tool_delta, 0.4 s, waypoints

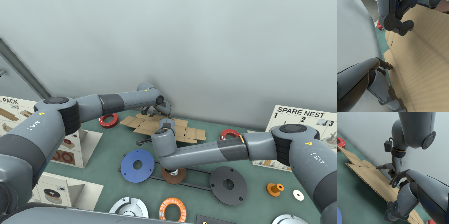R -15 618 357, 3 99 14, 9 -14 99, 24, tips 18 18 109, 26 73 109, 6 44 75, -13 40 67. L -40 689 504, -23 96 16, -97 -23 1, 72, tips 17 13 122, 29 -107 123, 6 -44 75, -13 -40 67. Base. Head 6 52. Camera 719, 0 79 62, 100 0 0

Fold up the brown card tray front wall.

R499500505499501499501t499498501i501505501m500500500r500500500 L506497513496501503501t500500499i501494497m500500500r500500500 B500500500 E499499
